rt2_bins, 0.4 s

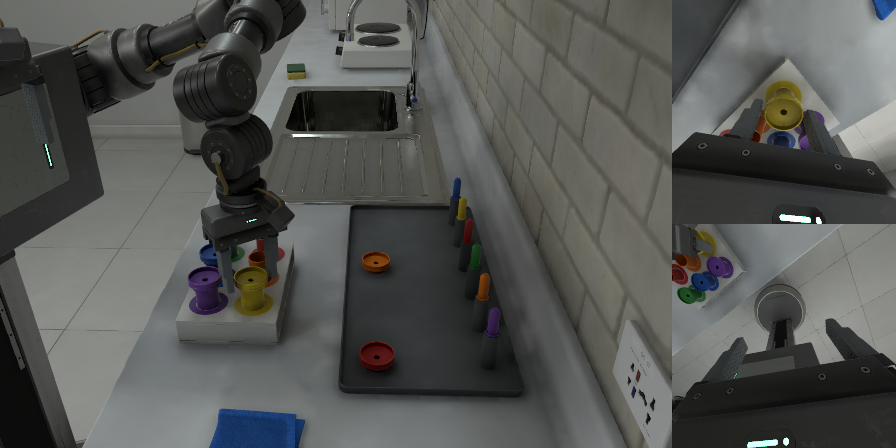R 295 -113 342, 0 0 -100, 0 -100 0, 110. L 486 79 96, 0 0 -100, -57 -82 0, 59. Base. Camera 909 -556 606, -35 80 -49, 92 40 -2

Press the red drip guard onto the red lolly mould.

0 128 128 128 128 128 128 0 131 128 145 128 128 128 118 128 128 128
